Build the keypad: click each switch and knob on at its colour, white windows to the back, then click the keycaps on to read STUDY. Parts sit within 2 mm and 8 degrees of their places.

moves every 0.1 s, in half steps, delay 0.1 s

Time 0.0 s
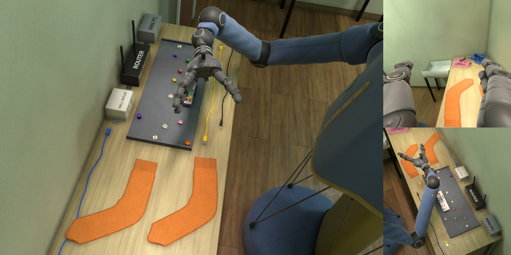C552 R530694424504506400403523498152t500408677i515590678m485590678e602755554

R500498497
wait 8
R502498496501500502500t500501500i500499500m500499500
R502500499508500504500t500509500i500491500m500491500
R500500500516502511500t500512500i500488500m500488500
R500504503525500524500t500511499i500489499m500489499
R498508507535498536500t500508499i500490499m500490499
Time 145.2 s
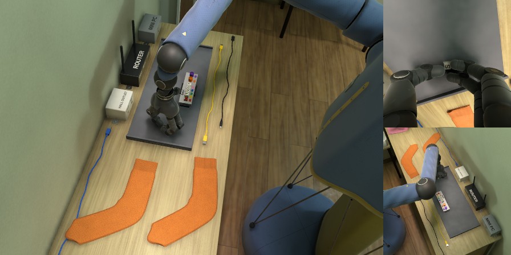C552 R499770457498600500581502441006t500484658i515515661m485509659e561643537

R528464541501486514500e538464557
R544452569501478514500e557454582
R561458594502470509500e573456600
R569474608503464500500e577466600
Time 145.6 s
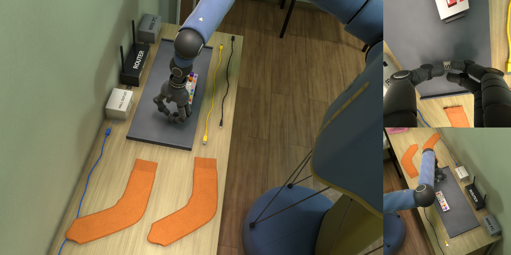C552 R506763468489599500587510452006t500484658i515515661m485509659e568636548

R560490600504466492500e563480578
R547498580504472485500e543490550
R529504548502482483500e518498521
R514502525501492484500
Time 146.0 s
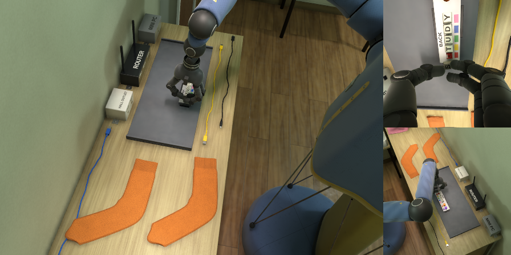C552 R518761488494600500596505473006t500484658i515515661m485509659e582630565

R505500506
R502498499502500496500
hold
Rt500503499i500495497
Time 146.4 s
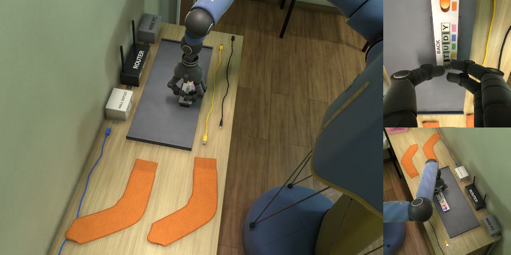C552 R519762490500600500597500475006t500484658i515515661m485509659e582629565

hold
hold
hold
hold
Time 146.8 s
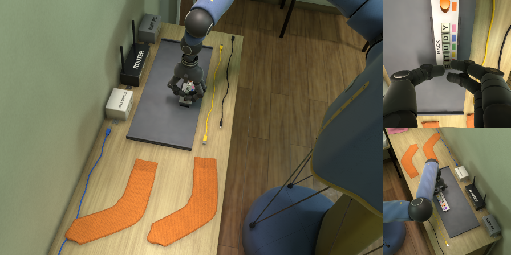C552 R519762490500600500597500475006t500484659i515515661m485509659e582629565

hold
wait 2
R498500497500502500500
R498504497498504501500
R499508498
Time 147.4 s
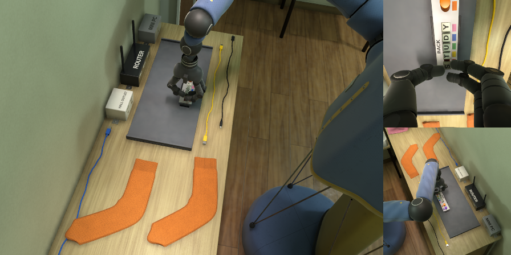C552 R518762490500600500597500474006t500484659i515515661m485509659e582630565

R502508499
R502506499
R500506497
R500504497
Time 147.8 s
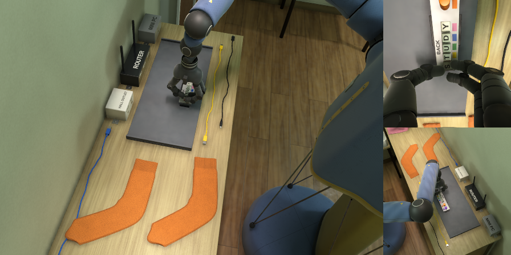C552 R518764490500600500596500473006t500484659i515515661m485509659e582631566

R500502497
hold
hold
R500502497t500505497i500495498m500498499
R499506498t500509495i500492497m500495498
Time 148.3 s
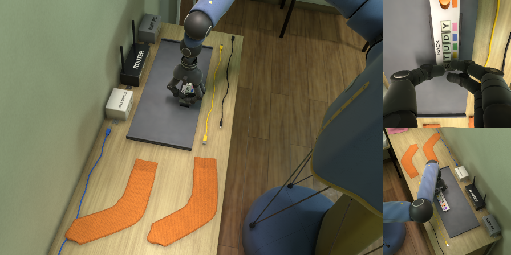C552 R518764490500600500596500473005t500484659i515515660m485509659e582632566

R499510498t500514492i500488494m500491495
R499514498t500514492i500486494
R502520499i500485493
R502522499
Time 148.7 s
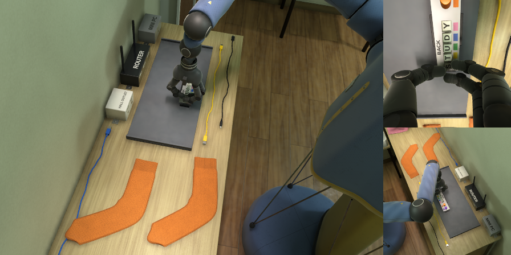C552 R518765490500600500596500473001t500486657i515517660m485502655e581632565

R502524499i500484494
R503522498m500499500
R503522498500500500500
hold
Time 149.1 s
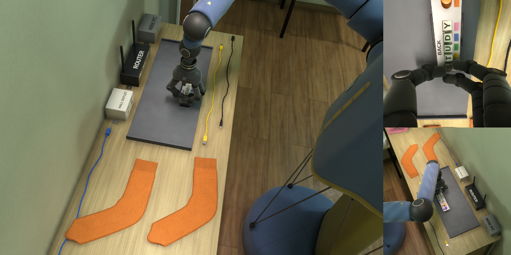C552 R518765490500600500596500473000t500487656i515518659m485501655e581633565

R503520498t500509496i500487497
R506514498t500503499i500495499
R506506498t500499500i500500501m500501500
R506498498t500498500i500502500m500503500
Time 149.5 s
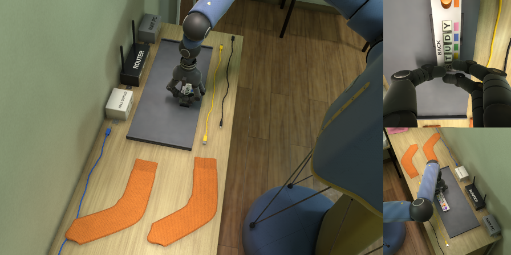C552 R518766490500600500596500473001t500486656i515518659m485501655e581633565

R505490496t500497500i500504500m500504500
R505488496t500497500i500503500
Ri500499500m500506501
Rt500498501i500497500m500511503
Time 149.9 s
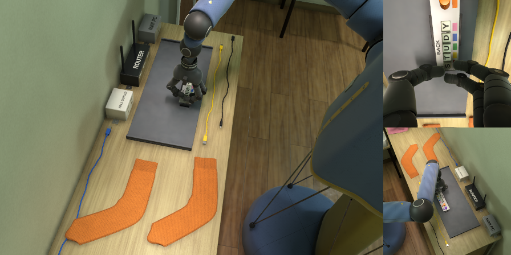C552 R518764490500600500596500473007t500483656i515521659m485505655e581632566

Rt500498502i500497501m500511504
Rm500508504
hold
R500494500m500502501
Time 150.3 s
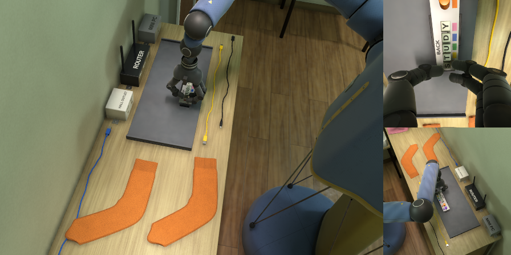C552 R518764490500600500596500473013t500481658i515518660m485516659e582632566

R502488503501500502500
R508476517500500507500
R516462535501500512500e546474541
R524452555502500516500t500492500i500508500m500509500e565470556
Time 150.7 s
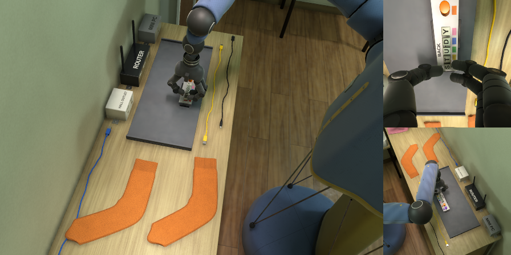C552 R519761493496600500596503473014t500481658i515518660m485517660e584630568

R526448568501500522500t500484501i500517500m500517501e584470569
R529448576502500523500t500482507i500524512m500524513
R529446578504500525500t500482514i500519515m500520515
R529448578502500523500t500487513i500511511
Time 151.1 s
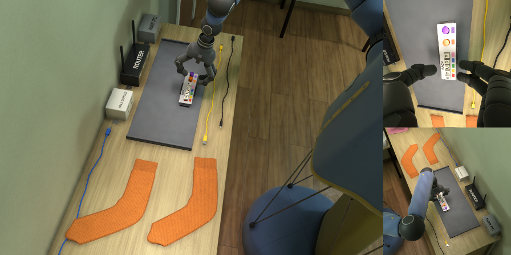C552 R525750509480598502594519474051t500464663i515538668m485537668e602623582

R530450580501500524500e621496574
R532448579502500526500
R530448577504500525500
R527450570504500522500
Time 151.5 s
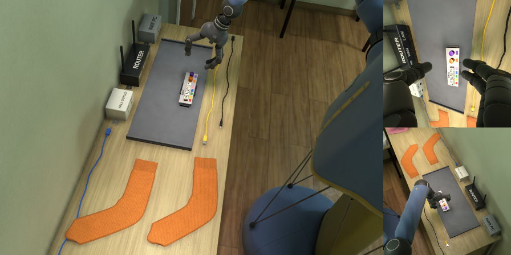C552 R531739527462592503589538474068t500454674i515544675m485545675e627621598

R522452559502500519500
R516458541501500512500e580508530
R510472523502500506500e546502515
R503484508e523502508
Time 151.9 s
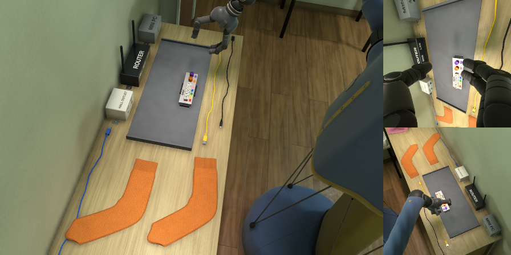C552 R535729539451587504584549475068t500454674i515544675m485545675e651623607

R502494499501500502500
R500496497
hold
hold
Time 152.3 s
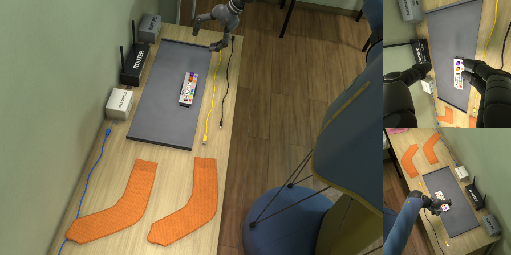C552 R535728540450587504583549475068t500454674i515544675m485545675e652623608

hold
hold
hold
hold
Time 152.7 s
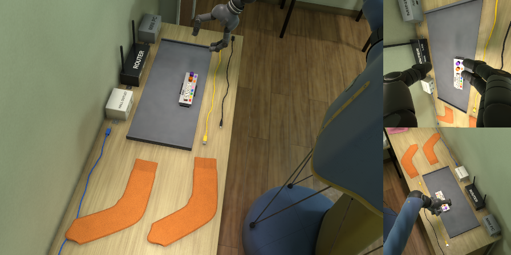C552 R535728539450587504583549475068t500454674i515544675m485545675e652623608

hold
hold
hold
hold
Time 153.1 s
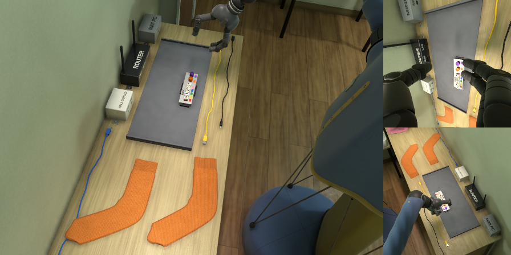C552 R535728539450587504583549475068t500454674i515544675m485545675e652623608

done
